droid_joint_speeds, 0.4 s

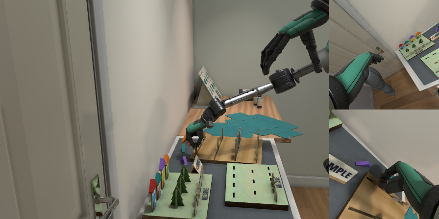R joints 60 16 -72 51 23 -59 47, 650 -169 76, -2 -26 -97, 100 -8 1, 0, tips 15 38 124, 24 52 126, 7 53 126, -9 40 60, -21 40 54. L joints -4 79 51 116 86 -102 18, 349 431 506, 0 0 -100, -100 -1 0, 96, tips 15 12 123, 21 -106 124, 4 -106 125, -13 -107 122, -28 -104 102. Torso joints 387. Base. Camera 485 1252 621, 20 -95 -25, -98 -20 -4

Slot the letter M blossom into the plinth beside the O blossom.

[-0.06, 0.53, -0.13, 0.91, 0.30, 0.25, -0.62, 1.00, 0.000, 0.000, 0.000, 0.000, 0.000, 0.000, 0.000, 0.000, 0.000, 0.000, -0.001, -0.003, -0.001, 0.002, -0.002, 0.00, 0.00, 0.00, -0.01, 0.00, 0.00, -0.01, 0.00, 0.000, 0.000, 0.000, 0.000, 0.000, 0.000, 0.000, 0.000, 0.000, 0.000, 0.000, 0.000, 0.000, 0.000, 0.000, -0.001, 0.000, 0.000, 0.000]
